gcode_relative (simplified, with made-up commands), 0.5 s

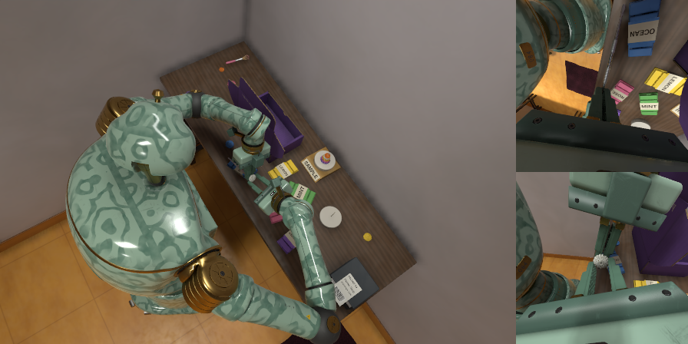R 355 -13 153, -11 87 -48, 95 23 21, 23. L 350 16 145, -20 -29 -94, 98 0 -21, 3. Base. Camera 62 -337 1200, 28 30 -91, 84 -53 8

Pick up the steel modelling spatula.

T1 G91 G1 X-6.3 Y-0.3 Z0.5 A-18.2 B40.5 C-32.7 S17.3
T2 G91 G1 X3.0 Y0.2 Z-0.8 A0.0 B0.0 C0.0 S0.0
